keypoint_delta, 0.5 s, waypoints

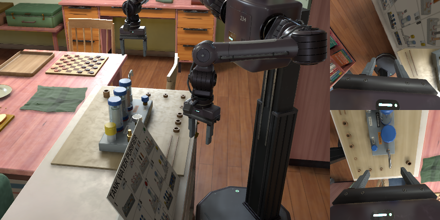R -145 641 1691, 0 100 0, -99 0 14, 90. L 111 695 1072, -1 100 0, -78 -1 63, 54. Base. Camera 922, 0 49 87, 100 0 0

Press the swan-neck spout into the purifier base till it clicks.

done
